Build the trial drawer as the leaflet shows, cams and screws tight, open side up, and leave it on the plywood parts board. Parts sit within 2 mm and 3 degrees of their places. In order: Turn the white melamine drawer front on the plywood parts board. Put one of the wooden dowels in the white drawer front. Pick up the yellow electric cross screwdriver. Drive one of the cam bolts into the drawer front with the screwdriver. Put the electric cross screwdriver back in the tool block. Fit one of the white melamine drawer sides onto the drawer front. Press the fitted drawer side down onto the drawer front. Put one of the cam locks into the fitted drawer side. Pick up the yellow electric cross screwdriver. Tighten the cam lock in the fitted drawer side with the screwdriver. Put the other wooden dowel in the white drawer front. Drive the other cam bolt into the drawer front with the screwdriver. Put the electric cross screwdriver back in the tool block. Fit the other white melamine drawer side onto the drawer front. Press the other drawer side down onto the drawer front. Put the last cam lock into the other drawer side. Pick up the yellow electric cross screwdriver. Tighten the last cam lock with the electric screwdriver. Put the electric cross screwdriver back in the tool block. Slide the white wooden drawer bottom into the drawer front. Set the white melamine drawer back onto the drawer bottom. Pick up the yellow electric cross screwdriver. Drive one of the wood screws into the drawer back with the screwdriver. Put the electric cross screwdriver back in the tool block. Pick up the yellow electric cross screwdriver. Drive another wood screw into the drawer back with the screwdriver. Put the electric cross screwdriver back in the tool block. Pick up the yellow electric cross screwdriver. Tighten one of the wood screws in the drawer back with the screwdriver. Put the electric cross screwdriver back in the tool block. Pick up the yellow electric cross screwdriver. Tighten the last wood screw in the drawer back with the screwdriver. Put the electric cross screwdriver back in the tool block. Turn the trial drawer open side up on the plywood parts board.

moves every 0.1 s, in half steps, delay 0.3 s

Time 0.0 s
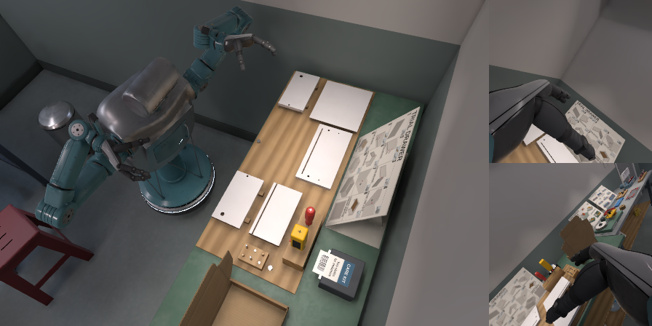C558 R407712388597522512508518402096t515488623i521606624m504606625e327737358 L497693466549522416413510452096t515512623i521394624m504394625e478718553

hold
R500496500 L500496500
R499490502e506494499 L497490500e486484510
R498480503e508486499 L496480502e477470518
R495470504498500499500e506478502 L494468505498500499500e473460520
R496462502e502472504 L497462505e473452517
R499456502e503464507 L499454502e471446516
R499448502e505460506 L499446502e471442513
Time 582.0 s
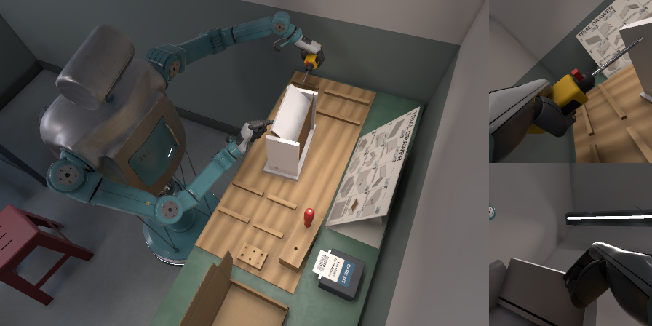C558 R504733429594504534505400498000t521544580i517552626m506543575e417742356 L552748510518598488407521530000t520445601i520446616m505458598e451722530

R491476479517488532500i501497499
R491476479518488530500
R491476479518488530500i500498499e498492464
R491476479518488530500e503482461
R492476477518490530500i499502501
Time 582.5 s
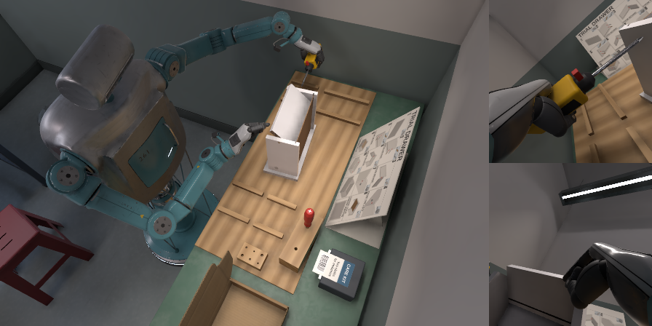C558 R501729424586524545534407485000t521544580i517548625m506543575e412746346 L551748510518598488407521530000t520445601i520446616m505458598e451722530

R493476478517490532500
R494478481516490529500
R494488488509492519500
hold
R500498500502500501500
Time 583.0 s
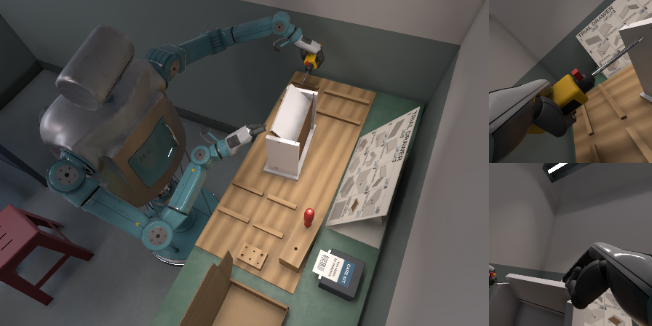C558 R498723419572538558560424476000t521544580i517547624m506543575e412741337 L551748510518598488407521530000t520445601i520446616m505458598e451722530

hold
R500500500
Rt500500508i499509503m500500504
Rt498491530i499528505m499505522
Rt496467543i501540503m498527543
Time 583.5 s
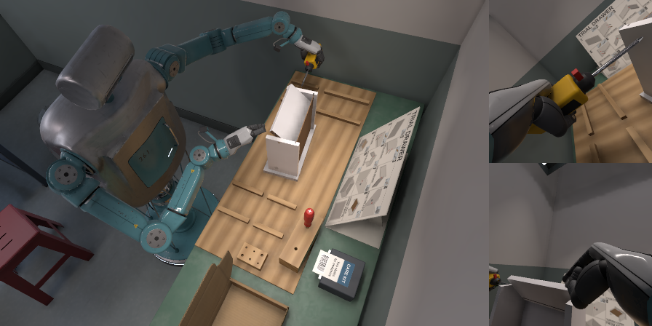C558 R497722418568540561565428475000t521544580i517548624m506543575e413738334 L551748510518598488407521530000t520445601i520446616m505458598e451722530

Rt495449535i502544499m498552545
Rt496453517i502534495m499553529
Rt498470501i502520495m500540509
Rt499487497i503509497m500520500
hold
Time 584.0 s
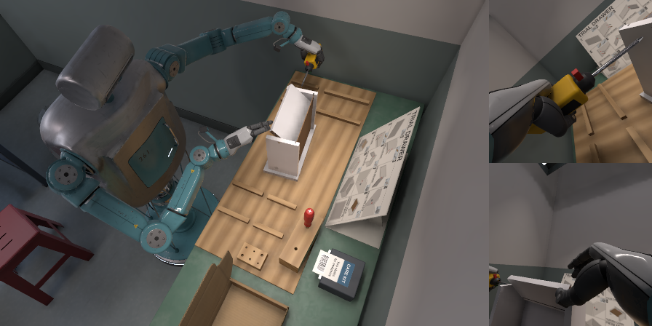C558 R497722418569540561565428474061t516509625i518592628m504577622e413738334 L551748510518598488407521530000t520445601i520446616m505458598e451722530

hold
R502500501t500501500i501502499m500499500
R509506504t500511502i501497500m500493500
R517510510t500517502i500491500m500488500
R522514513t500516501i500493499m500488500
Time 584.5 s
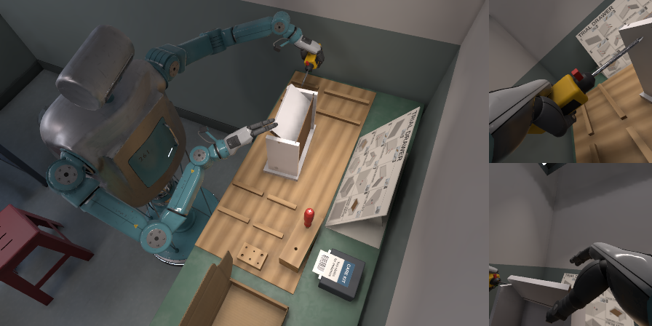C558 R497722418569540561565428474096t515488623i521602626m504606625e413738334 L551748510518598488407521530000t520445601i520446616m505458598e451722530

R524514515t500512500m500488500e510498520
R524514515t500511500i500494499m500488500
R522512513t500513500i500489500m500488500
R513508507t500512500i500488500m500488500
Rt500503500i500489500m500488500
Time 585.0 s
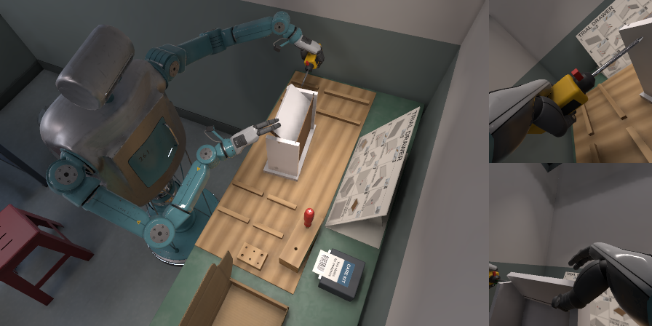C558 R503726421568540561564428475070t515507624i521592625m504591625e415739338 L551748510518598488407521530000t520445601i520446616m505458598e451722530

Rt500502500i500494500m500495500
R500500500t500502500i500495500m500496500
Ri500496500m500498500
Rt500503500
Rt501517497i500488498m500493499
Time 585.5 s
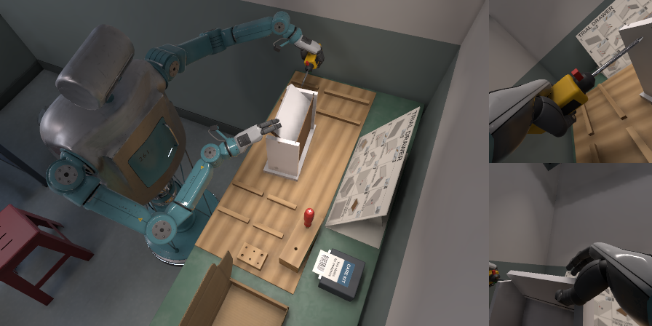C558 R505727423569540561564428474044t515517625i521577626m504575625e416739341 L551748510518598488407521530000t520445601i520446616m505458598e451722530

Rt500501500i500499500m500499500
Rm500501500
hold
hold
hold
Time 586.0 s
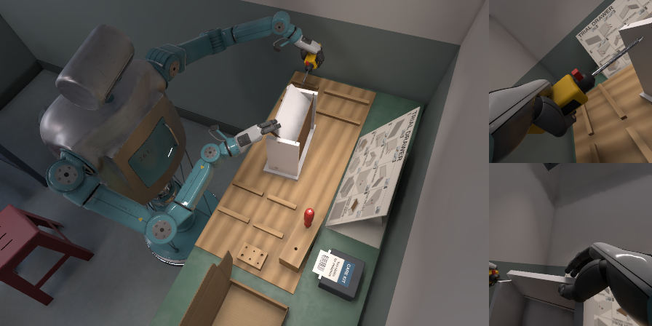C558 R505727423569540561565428474029t515527624i521569625m504571625e416739341 L551748510518598488407521530000t520445601i520446616m505458598e451722530

R510504507
R520510517
R524514522e515492523
R522514521e520482517
R520512517e520482514
R515510513e513486512
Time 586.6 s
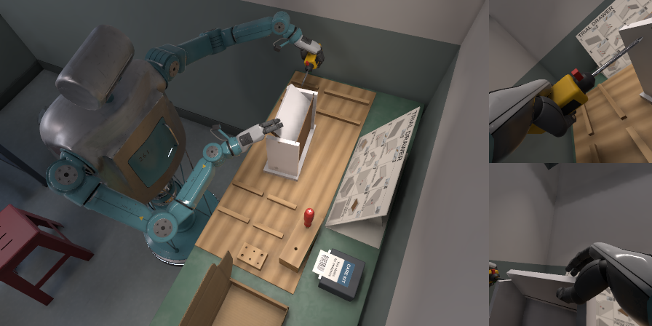C558 R507728424569540561565428475038t515521625i521573626m504573625e416739343 L551748510518598488407521530000t520445601i520446616m505458598e451722530

R509504509
hold
hold
hold
Rt500506500i500494500m500495500
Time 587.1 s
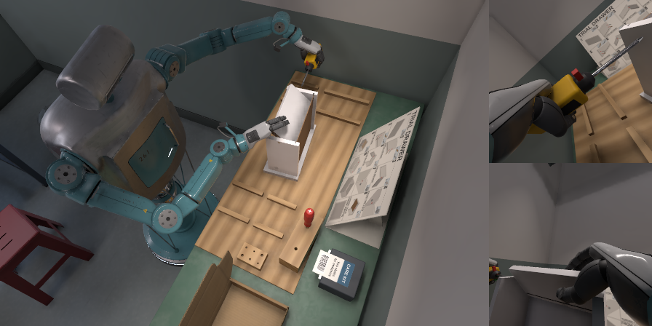C558 R512731429569540561564428475038t515521625i521573626m504573625e420736347 L551748510518598488407521530000t520445601i520446616m505458598e451722530

hold
Ri500494500
Rt500505500i500494500m500495500
Rt500505500i500494500m500495500
Ri500494500
Rt500504500i500494500m500495500
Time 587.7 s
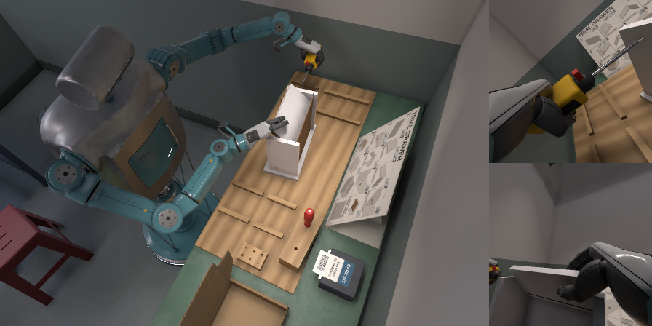C558 R512731429569540561564428474027t515526625i521567626m504569625e420736347 L551748510518598488407521530000t520445601i520446616m505458598e451722530

Rt500505500i500498500m500495500
Rt500505500m500495500
Rt500505500i500500499m500495500
Rt501508498i500491498m500497499
Rt503526489i499479492m500491496
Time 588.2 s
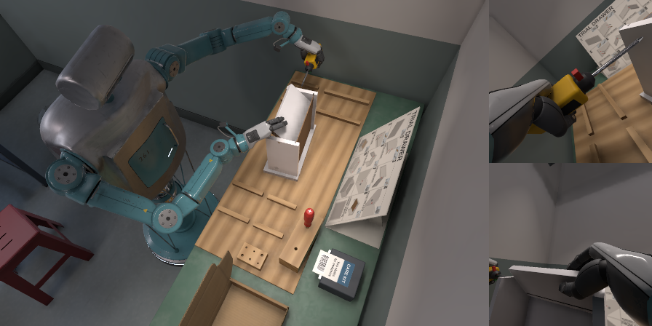C558 R512731428569540561564428474015t515532625i521561626m504562625e420736347 L551748510518598488407521530000t520445601i520446616m505458598e451722530

Rt506540477i498469485m501486492
Rt507544472i498467482m501484491
Rt506544472i498466481m501483491
Rt506544473i497466482
hold
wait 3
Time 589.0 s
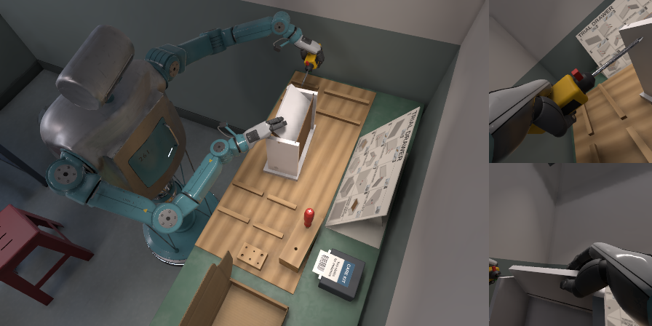C558 R512731428569540561564428474008t515536624i522559626m504559625e420736347 L551748510518598488407521530000t520445601i520446616m505458598e451722530

R500498500503498507500
R503496500504498515500e515472489
R504494498506500519500e523456485
R506494499508500520500e526450484
R507494497508500523500e525450486
R508494496508500523500t509546472i497470483
R508494496508500520500
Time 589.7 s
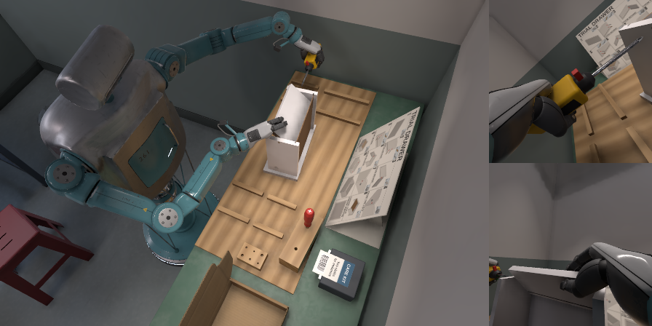C558 R512730429565543563571435472009t515535624i522558626m504559625e423731345 L551748510518598488407521530000t520445601i520446616m505458598e451722530

R505494496506500519500
hold
Rt512547471i497473485m500484492
hold
hold
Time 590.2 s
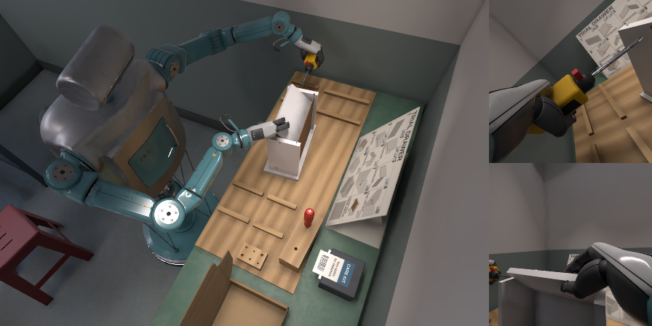C558 R513730428556550566581451468009t512533624i522555625m505560625e427723343 L551748510518598488407521530000t520445601i520446616m505458598e451722530

R497502500495498489500t506527490i498486494m501491497e497504500
R493504503491500479500t501500500i500501500m501500500
R490506503487500471500t500499500m501501500
R492508504488500469500t500499500i501502500m500503500
R492508504490500476500t500499500i500501500m500503500
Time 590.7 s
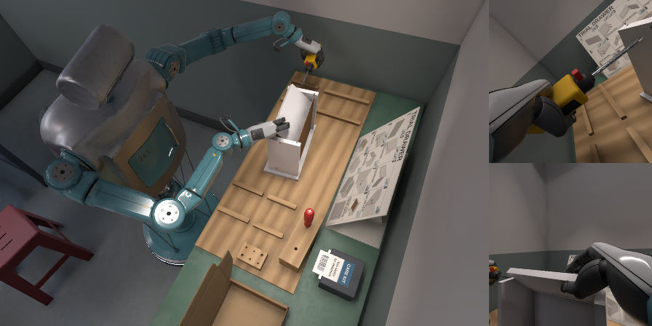C558 R513730428559548565578446469010t512533625i521555625m504559624e427723344 L551748510518598488407521530000t520445601i520446616m505458598e451722530

R492506504493498483500t500498499i500501499m500503500
Rt501493499i500507499m500509500e498504499
Rt502489500i500513499m500513501
Rt502491500i499514499
Rt502495500i499509500m500505500
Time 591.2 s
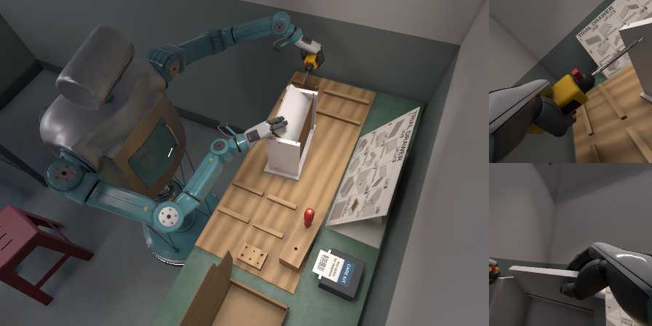C558 R512731428568540561565428475018t512530624i522562626m504563625e423731345 L551748510518598488407521530000t520445601i520446616m505458598e451722530

Ri500501500m500499500
R498498496t501500500
R480488486
R463478473
R454474467
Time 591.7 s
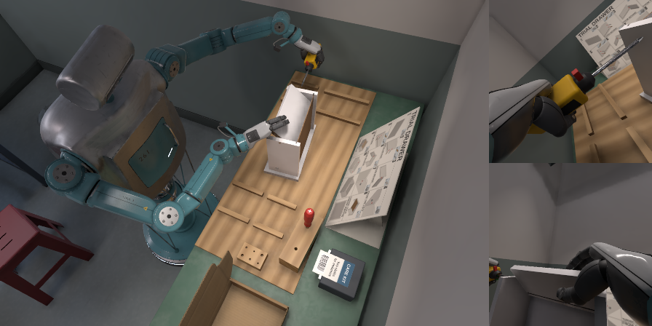C558 R512731429568540561565428475038t515521624i521574625m504574625e423731345 L551748510518598488407521530000t520445601i520446616m505458598e451722530

R454474467e486488451
R454474467e486484451
R458476470
R474484481
hold
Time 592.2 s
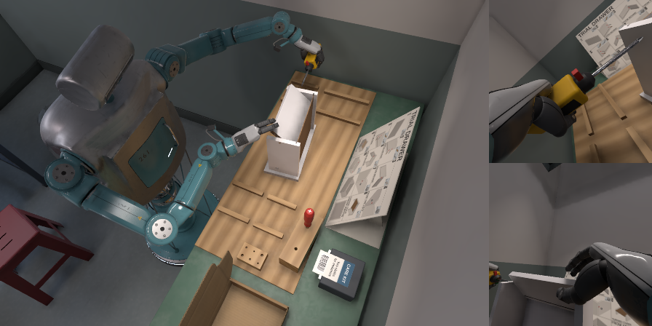C558 R502725421568540561565428475037t515521624i521573625m504572625e420730335 L551748510518598488407521530000t520445601i520446616m505458598e451722530

R500500500
hold
Ri500500501
Rt515505501i500512501m500505501
Rt541526493i502534497m499526503
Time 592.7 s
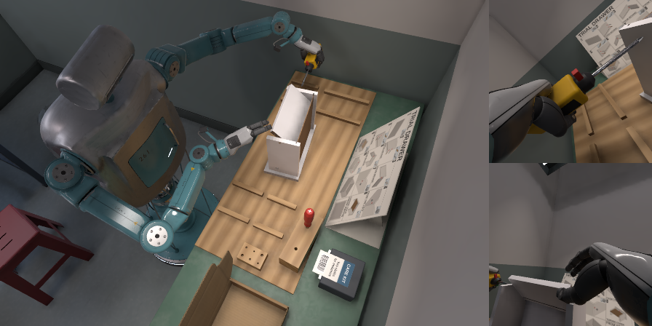C558 R497722418568540561565428475037t515521624i521573625m504572625e418728329 L551748510518598488407521530000t520445601i520446616m505458598e451722530

Rt552547477i504556483m500551498
Rt538563460i504553476m500565483
Rt504564454i503538475m501551479
Rt487544467i502518485
Rt489519486i500505496m500511491
Rt495501501i497489511m500499501
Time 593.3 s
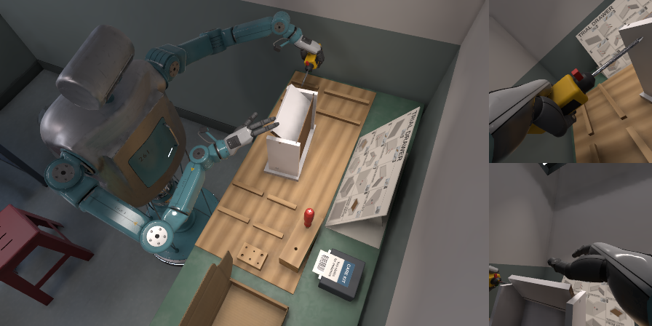C558 R497723418568540561565428475047t568561606i525624614m504620625e418728329 L551748510518598488407521530000t520445601i520446616m505458598e451722530

Rt497485511i491460526m499464517
Rt488472514i491428527m500414505
Rt475460509i494422514m501404470
Rt464458496i499446502m502433453
Rt469458492i502470496
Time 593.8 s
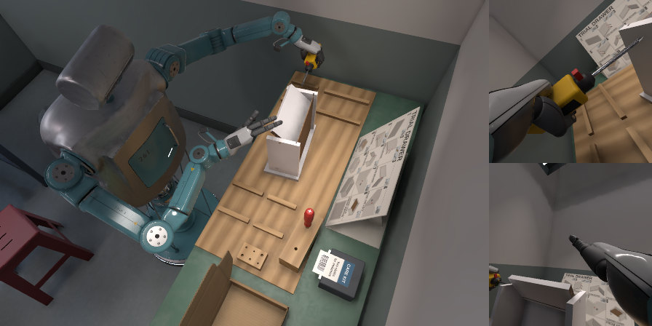C558 R497723418568540561565428475022t560598579i523629611m504641614e418728329 L551748510518598488407521530000t520445601i520446616m505458598e451722530

Rt473459492i501486497
Rt475460491i500490498
Rt475459491i500490498m500499498 L500490500500500497500
Rt475459490i499490498m500499498 L506454502500500493500
Rt476459491i498491498m500499498 L509418501500500486500
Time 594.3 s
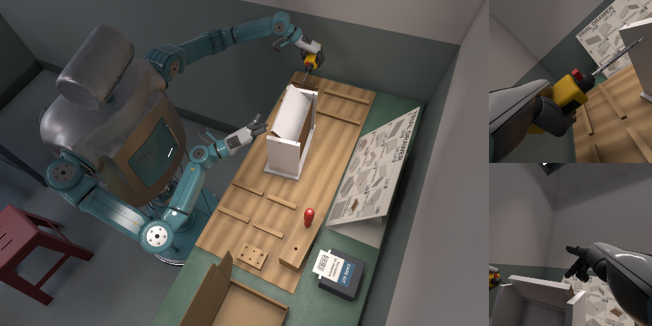C558 R497723418568540561565428475000t550587591i515560628m506544579e418728329 L551748510518598488407521530000t520445601i520446616m505458598e451722530

Rt475457489m500500498 L501398488500498483500
Rt477458490i497492498 L488404472499498484500
Rt478458490 L477412454499500484500
R497494498t477457489m500501499 L469420441499500487500
R486466492t478456489i497491497 L463426434499498487500
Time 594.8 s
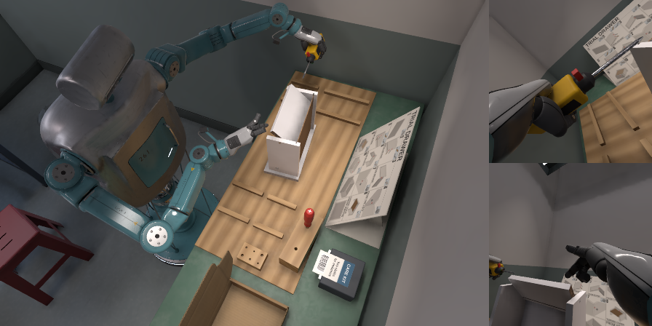C558 R497723418568540561565428475000t551587590i515561628m506543576e418728329 L553734510527596488409529529000t520445601i520446616m505458598e452719531

R474436489t478456489e506460477 L462432429499500487500
R469422488496500499500t480458490i496491497e511446474 L461456420500500490500
R471422492491500499500t480458490i496493498e515440479 L461482410499500492500
R487438505483500496500t479456488e522436493 L463504404499500494500
R500454520473500493500t480458490 L463514404499500494500
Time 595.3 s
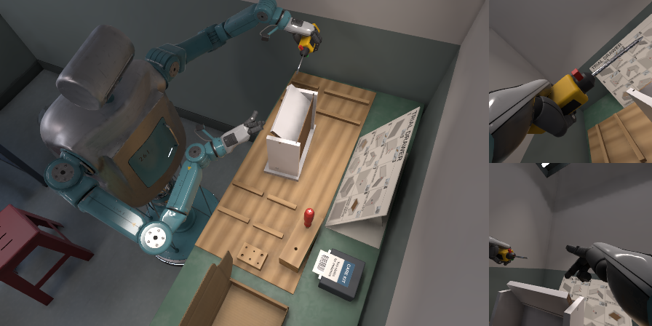C558 R495716417568540561565428475000t551587590i515559627m506544575e419724327 L545713494539591488413541528000t520445601i520446616m505458598e451719531

R509466529466500493500t480457489i497490497 L463520404499500494500
R512470531464500492500t480458490 L463522404499502494500
R513474527466500493500t479456488 L464518406499502494500e526458499
R510476527469500492500t480458489i496493498 L464518413498500496500e535472486
R513476529467500491500t480458489 L469516424498500496500e541520463
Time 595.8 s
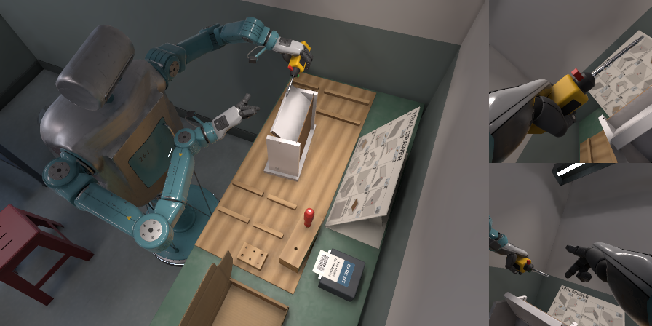C558 R492701419570548553561422489000t551587590i515561627m506544575e424707326 L535714469545588489416547528000t520445601i520446616m505458598e453718531

R521480532466500493500t478456489 L474514430498500496500
R537496531476500495500t478456488e515460538 L484508454
R551516529488498496500t478456489e513492537 L491502481
R550524523t480458490i497491497
R540524516500500500500t480458490
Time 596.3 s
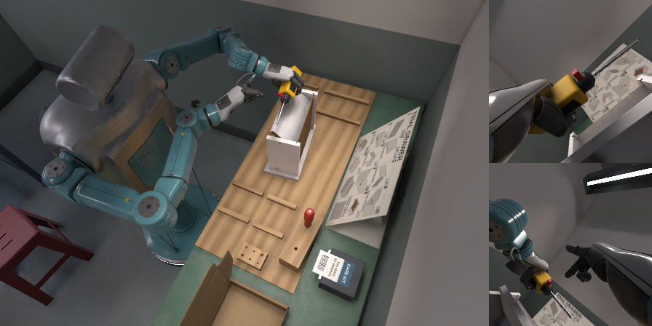C558 R496695426574556536555418514000t551587590i515561628m506544575e430691334 L527719447550586489418551527000t520445601i520446616m505458598e462718524

R521514508t478456488
R506506502t480458490i496493498 L500496500
R500500500t480457489
Rt480458490
Rt479456488
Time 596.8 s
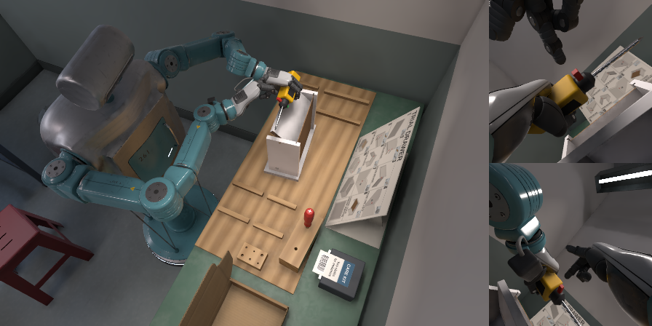C558 R507700432575557534554418519000t551587590i515558627m506544575e433692342 L526719445550586488418551527000t520445601i520446616m505458598e463720522

R496508499t480457489i497490497
R491518496t480458489i496492498
R493520495t478456489i497490497
R501514498t478456488
R506508499t478456489i497491497
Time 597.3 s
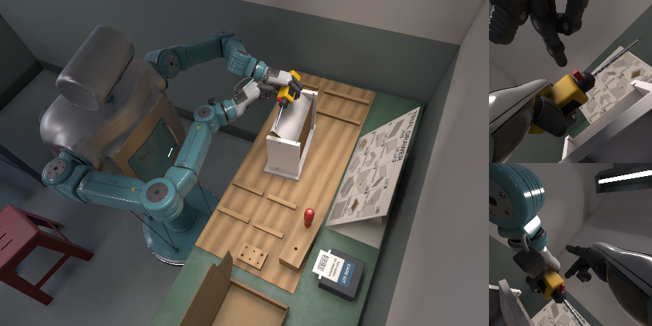C558 R507701432575557534554418519000t551587590i515560627m506544575e432693342 L526719445550586488418551527000t520445601i520446616m505458598e463719522

R507508497t480458490i496493498
R507510497t480458490
R508510499t478456488
R508510499t480458490i497490497
R508510499t480457489i497489497e500498503
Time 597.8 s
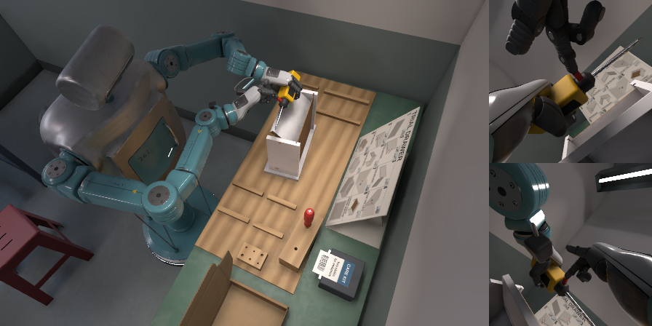C558 R507704431575557534554418519000t551587590i515560627m506544575e432695341 L526719445550586488418551527000t520445601i520446616m505458598e463719522

Rt480458490i497489497
Rt478456488
Rt479458489
Rt480458489i497488496
Rt478456489i497488496
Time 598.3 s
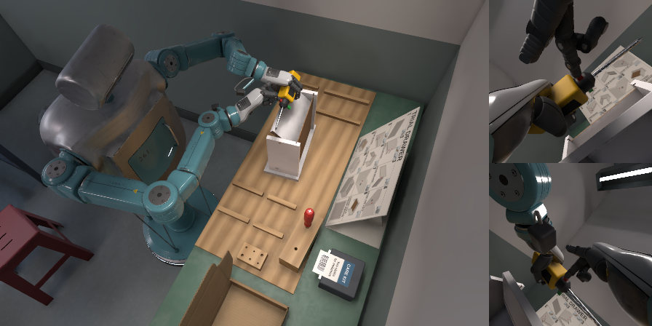C558 R509706431575557534554418519000t551587590i515559627m506544575e432696341 L526719445550586489418551527000t520445601i520446616m505458598e463719522

Rt478456489i498485495
R498500499t478456489
R479484495t480458490i498485495
R455462487t480458490i499484495
R443460467t478456488i497492497
R445478443t479458490i496496498e473480434 L500498503
R458496435506502502500t479458489i496496498e470500435 L511494530500500503500
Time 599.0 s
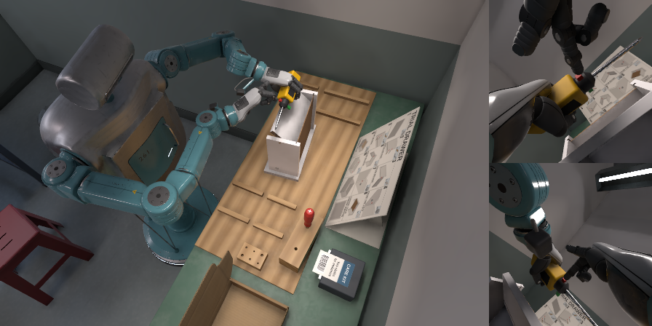C558 R506704430575557534554418519000t551587590i516555626m506544575e432695340 L526719445550586488419551528000t520445601i520446616m505458598e463719522

R471508437515504503500t479459490e470524442 L524486566499500504500e459448554
R486516448522506503500t478457489i495494497e473546456 L533478588500500507500e452460554
R497526459529506504500t479458490i495494497e478562472 L534476593500502507500
R507532463535508506500t479458489e480570483 L537474596501500506500
R511534464535508506500t478457489e479570488 L538474598501498506500
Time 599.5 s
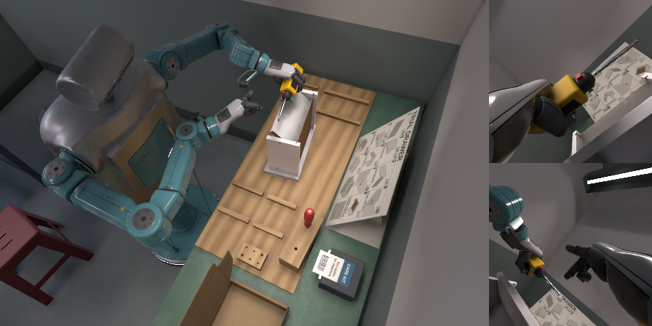C558 R495700415575556536555418512000t552587590i515558627m506544575e426694325 L530717454548587488418549528000t520445601i520446616m505458598e459714528

R510532465535508506500t478457489e477568494 L537472600501500506500
R509532467535510503500t478457489e476566495 L535474599501500506500
R510532465535510503500t479459490 L537488593500500507500
R510534465535508506500t479459490 L538514588500500510500
R510532465535508506500t478457488 L538538581500500510500
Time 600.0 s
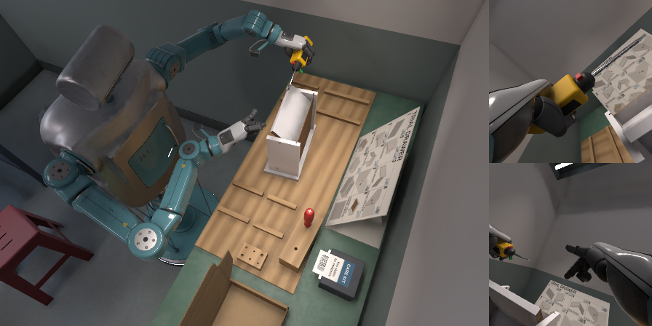C558 R497708406575546547559421482000t552587590i515558627m506544575e420711320 L539711480543590488415544529000t520445601i520446616m505458598e451717532

R509532467535510506500t479459490 L537558573502498511500
R509532467535510506500t479459489 L537570566501498513500
R509534467534508504500t479459490e475544507 L535572564501500513500
R507526476526506501500t478457489e482528504 L526578553502502514500
R503510490t479459490e492514504 L513590537501500516500
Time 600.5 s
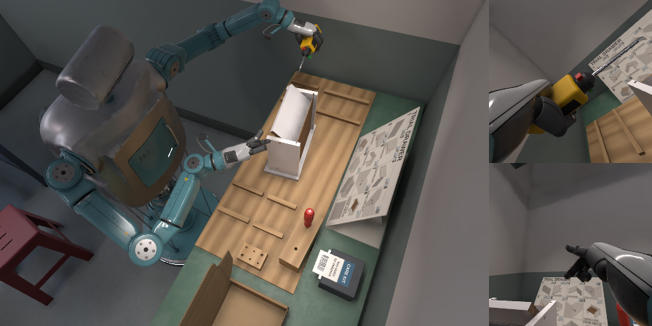C558 R499716397578533554560435453000t552587590i515558627m506544575e412727320 L549720502534593488411536529000t520445601i520446616m505458598e450718532

Rt479459489 L503588520501500516500
Rt478458489 L496578509501500513500
Rt478457489 L492550497501500508500
Rt478458489 L490522486
Rt479459490 L491502481
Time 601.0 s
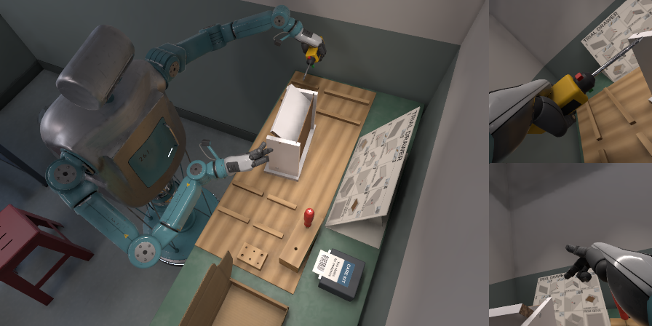C558 R501720393579526555559443442000t552587590i515558627m506544575e408734322 L553743512521597488407524530000t520445601i520446616m505458598e452718531

Rt479459490 L493496483
Rt478457488 L495496487
Rt479459490
Rt479459489 L498498499
Rt479459490
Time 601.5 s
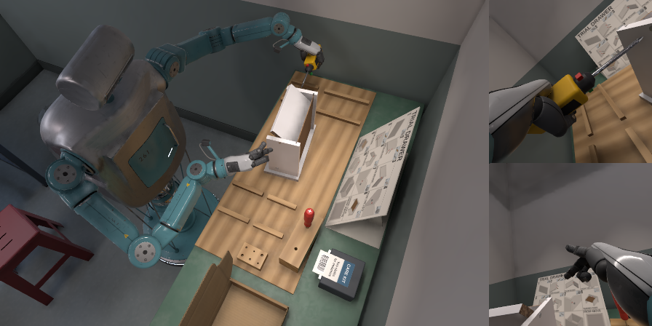C558 R501720393579526555559443442000t552587590i515558627m506544575e409734322 L551748509518598488407521530000t520445601i520446616m505458598e451721531

Rt478458489
Rt479459490
Rt479459489
Rt478458489
Rt478458489
Rt478458489
Rt479459490
Rt479459490
Rt478457488
Rt481461492i495496498
Rt480460494i494500499m500500501
Rt479456512i493513500m500500512
Rt477441526i495529499m499516536
Rt476422534i496536497m498540547
Rt470400536i497532495m498555537
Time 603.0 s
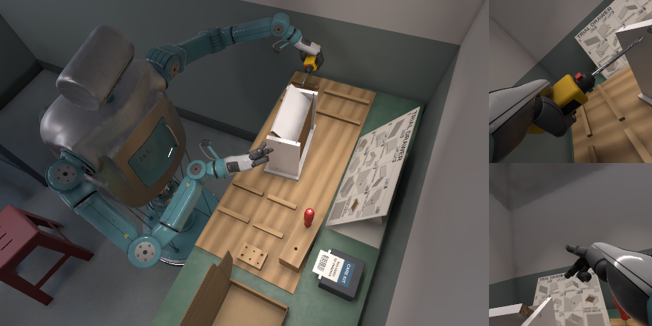C558 R501720393579526555559443442000t552587590i515561628m506544575e409734322 L551748508518598488407521530000t520445601i520446616m505458598e451721531

Rt468398538i499523495m499548518
Rt469395536m500530503
Rt469398537m501514500
Rt470398537m501507499
Rt474397536
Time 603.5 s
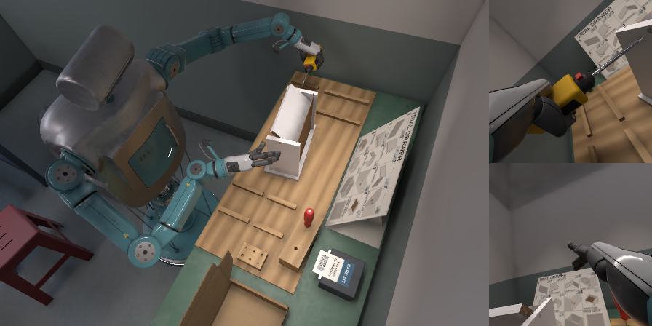C558 R501720393579526555559443442000t554591585i512602625m502597626e409734322 L551748508518598488407521530000t520445601i520446616m505458598e451721531

Rt478399537i496502498
Rt500417537i499510495m501504499
Rt506454532i501523487m501522495
Rt523470517i502534477m501534488
Rt522495495i503530478m501539480
Rt502528470i504518485m502527482
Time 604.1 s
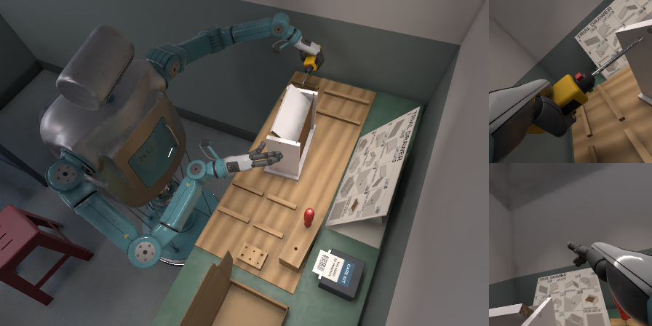C558 R501720393579526555559443442003t555590586i512608622m501607625e409734322 L551748508518598488407521530000t520445601i520446616m505458598e451721531

Rt491533472i503512488
Rt492518487i500501499
Rt493502501i497486511m500485511
Rt491485510i494453527m500437521
Rt480471512i497429525m501401494
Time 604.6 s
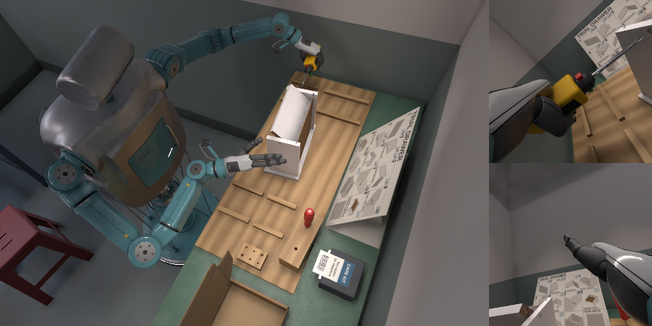C558 R501720393579526555559443442036t568596576i517640601m503652604e409734322 L551748508518598488407521530000t520445601i520446616m505458598e451721531

Rt469458505i500429512m503411460
Rt467461496m506450455
Rt476472493i501479497
Ri499494499m500497493
Rt495494497i499496499m500499497
